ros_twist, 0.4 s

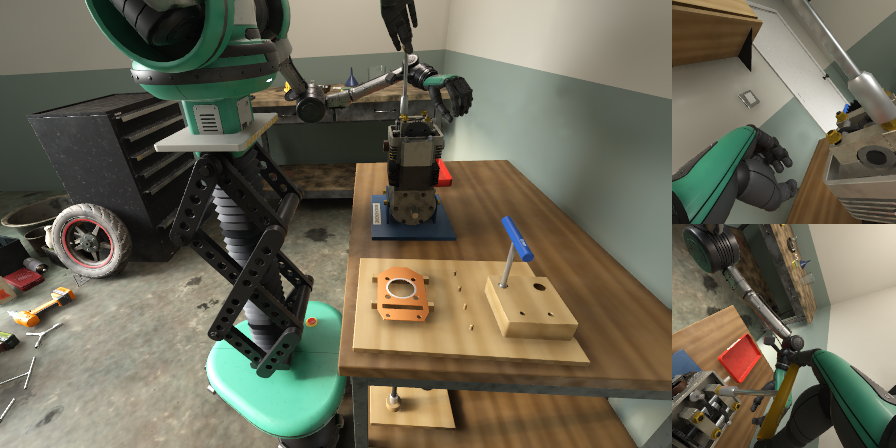R 398 130 1207, 46 4 -89, -9 100 0, 96, tips 20 -12 121, 22 117 119, 3 117 125, -15 130 111, -34 115 94. L 534 166 1041, 32 -49 -81, -42 69 -59, 16, tips 15 -31 124, 21 -62 125, 4 -62 125, -12 -63 122, -28 -65 109. Base. Camera 313 -736 1242, -11 85 -51, 99 9 -6

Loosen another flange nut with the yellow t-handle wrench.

right_twist: {linear: {x: 0.000, y: -0.002, z: 0.014}, angular: {x: 0.00, y: 0.00, z: 0.00}}
right_gripper: {position: 0.096}
right_thumb: {thumb_x: 0.000, thumb_y: 0.000, thumb_z: 0.000}
right_index: {index_x: 0.000, index_y: 0.000, index_z: 0.000}
right_middle: {middle_x: 0.000, middle_y: 0.000, middle_z: 0.000}
right_ring: {ring_x: 0.000, ring_y: 0.000, ring_z: 0.000}
right_little: {little_x: 0.000, little_y: 0.000, little_z: 0.000}
left_twist: {linear: {x: 0.000, y: 0.000, z: 0.000}, angular: {x: 0.00, y: 0.00, z: 0.00}}
left_gripper: {position: 0.016}
left_thumb: {thumb_x: 0.000, thumb_y: 0.000, thumb_z: 0.000}
left_index: {index_x: 0.000, index_y: 0.000, index_z: 0.000}
left_middle: {middle_x: 0.000, middle_y: 0.000, middle_z: 0.000}
left_ring: {ring_x: 0.000, ring_y: 0.000, ring_z: 0.000}
left_little: {little_x: 0.000, little_y: 0.000, little_z: 0.000}
cmd_vel: {linear: {x: 0.000, y: 0.000}, angular: {z: 0.000}}
